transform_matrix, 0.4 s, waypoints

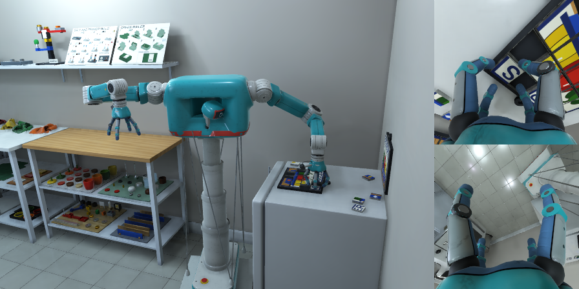R 335 -349 334, 0 0 -100, 0 100 0, 126, tips 0 -73 123, 72 0 123, 0 72 123, -72 0 123. L 203 544 35, 1 0 -100, -23 -97 0, 55, tips 0 34 123, 34 0 123, 0 -34 123, -34 0 123. Base. Camera 1764 307 756, -94 -15 -31, -14 99 -4
right matrix: -1.000 0.000 -0.001 0.335 0.000 1.000 0.001 -0.349 0.001 0.001 -1.000 0.334; gripper: 0.126; thumb: 0.000 -0.073 0.123; index: 0.072 0.000 0.123; middle: 0.000 0.072 0.123; ring: -0.072 0.000 0.123
left matrix: 0.973 -0.231 0.014 0.203 -0.231 -0.973 -0.002 0.544 0.014 -0.001 -1.000 0.035; gripper: 0.055; thumb: 0.000 0.034 0.123; index: 0.034 0.000 0.123; middle: 0.000 -0.034 0.123; ring: -0.034 0.000 0.123
base: 0.000 0.000 0.000

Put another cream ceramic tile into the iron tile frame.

left matrix: 0.907 -0.421 0.011 0.290 -0.421 -0.907 0.000 0.681 0.010 -0.005 -1.000 0.041; ring: -0.035 0.000 0.123
